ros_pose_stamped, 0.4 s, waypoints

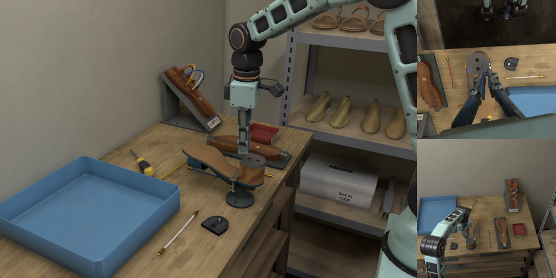R 465 -147 190, -1 -1 -100, -22 98 -1, 7. Base. Camera 127 677 657, 42 -79 -45, -88 -47 0
pose: {position: {x: 0.4645, y: -0.1470, z: 0.1904}, orientation: {x: 0.109, y: -0.994, z: 0.003, w: 0.004}}
gripper: {position: 0.0074}
base: {forward: 0.0000, left: 0.0000, turn_left: 0.000}

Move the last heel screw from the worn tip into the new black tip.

pose: {position: {x: 0.4774, y: -0.0808, z: 0.1771}, orientation: {x: 0.346, y: -0.938, z: 0.001, w: 0.006}}
gripper: {position: 0.0004}
